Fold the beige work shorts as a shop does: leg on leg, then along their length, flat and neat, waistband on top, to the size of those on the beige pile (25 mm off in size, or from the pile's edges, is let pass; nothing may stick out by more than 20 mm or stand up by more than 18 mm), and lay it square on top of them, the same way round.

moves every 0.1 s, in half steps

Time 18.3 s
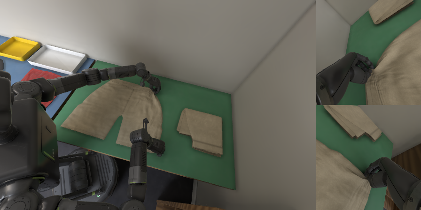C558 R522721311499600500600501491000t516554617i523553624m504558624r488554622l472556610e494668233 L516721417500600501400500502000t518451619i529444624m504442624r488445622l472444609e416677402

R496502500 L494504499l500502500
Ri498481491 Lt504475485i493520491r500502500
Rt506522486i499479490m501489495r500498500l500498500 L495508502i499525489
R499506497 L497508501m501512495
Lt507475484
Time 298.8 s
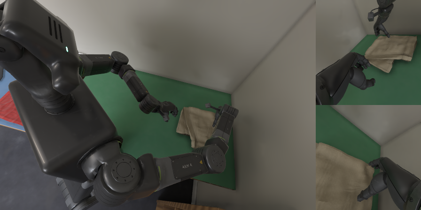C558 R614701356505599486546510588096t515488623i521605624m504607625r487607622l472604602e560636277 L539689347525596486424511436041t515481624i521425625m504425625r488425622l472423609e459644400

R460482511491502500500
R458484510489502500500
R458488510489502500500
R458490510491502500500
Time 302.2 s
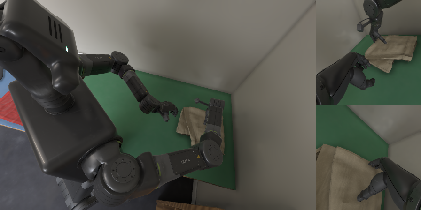C558 R603706360505597475548520585096t515488623i521605624m504607625r487607622l472604602e558637281 L539689347525596486424511436041t515481624i521425625m504425625r488425622l472423609e459644400

R498510499
R498510499
R496510498
R496508500
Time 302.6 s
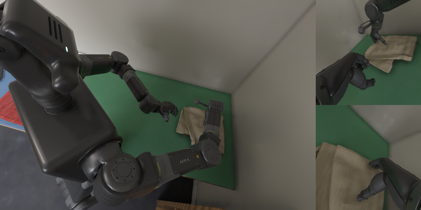C558 R603708359505597474548520585096t515488623i521605624m504607625r487607622l472604602e557638282 L539689347525596486424511436041t515481624i521425625m504425625r488425622l472423609e459644400

R497510501
R497510501
R498510499i500501500
R498510499
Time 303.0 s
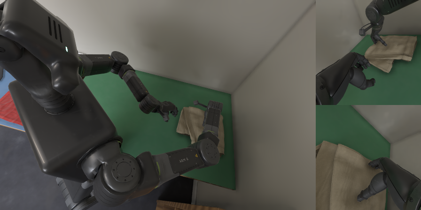C558 R603710360505597475548520585096t515488623i521605624m504607625r487607622l472604602e556639283 L539689347525596486424511436041t515481624i521425625m504425625r488425622l472423609e459644400

R498508499m500499500
hold
hold
R496500498i500502499r500499499
hold
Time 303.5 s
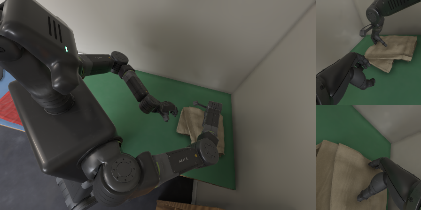C558 R603712360505597475548520585096t515488623i521604625m504606625r487607621l472604602e556639283 L539689347525596486424511436041t515481624i521425625m504425625r488425622l472423609e459644400

Ri501503499
hold
R498494499i501504499m500501500
R498486499r500500501
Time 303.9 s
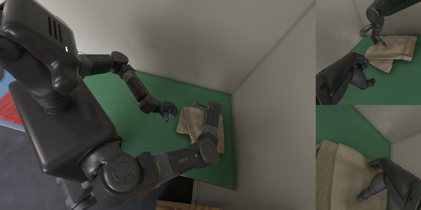C558 R603712360505597475548520585096t515488623i521606624m504606625r487607621l472604602e556639283 L539689347525596486424511436041t515481624i521425625m504425625r488425622l472423609e459644400

R498478499i500502499
R496472498
R496470500i500499500
R495468502i500498501
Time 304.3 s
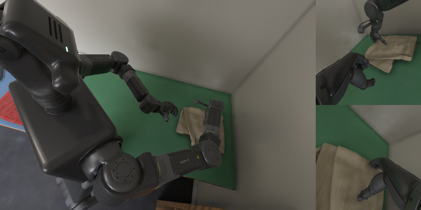C558 R602707359505597475548520585096t515488623i521608623m504607625r487607622l472604602e557638281 L539689347525596486424511436041t515481624i521425625m504425625r488425622l472423609e459644400

R490468502499500502500
R486472503
R476474505500498504500
R466476507500498504500
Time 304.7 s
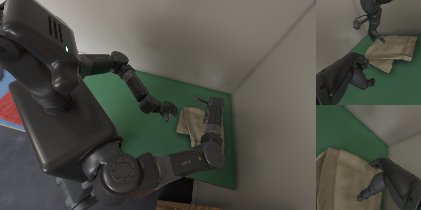C558 R600702360503597474548521585096t515488623i521606624m504607625r487607622l472604602e559636280 L539689347525596486424511436041t515481624i521425625m504425625r488425622l472423609e459644400

R459480508500500504500
R455484509502500505500
R456490507501500507500
R459494508501500507500
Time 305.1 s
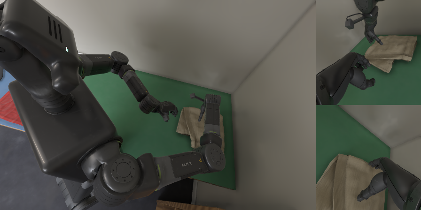C558 R591699362499597475547522586096t515488623i521606624m504607625r487607622l472604602e559636278 L538689347525596486424511436041t515481624i521425625m504425625r488425622l472423609e459644400

R461500509
R464502508500500504500
R467504505500498504500e499500502
R472504505500498504500
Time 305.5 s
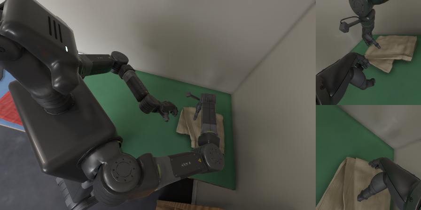C558 R584700363496597476545523586096t515488623i521606624m504607625r487607622l472604602e559637278 L539689347525596486424511436041t515481624i521425625m504425625r488425622l472423609e459644400

R479504504501500503500
R479506504500500504500
R486502503
R493500501
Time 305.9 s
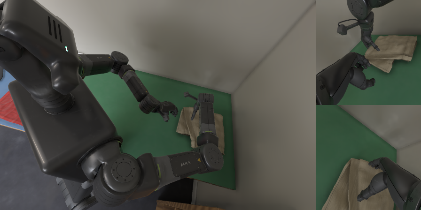C558 R581701364494597476544524586096t515488623i521606624m504607625r487607622l472604602e558638278 L539689347525596486424511436041t515481624i521425625m504425625r488425622l472423609e459644400

hold
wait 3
R498502499
R498506499
R497510501
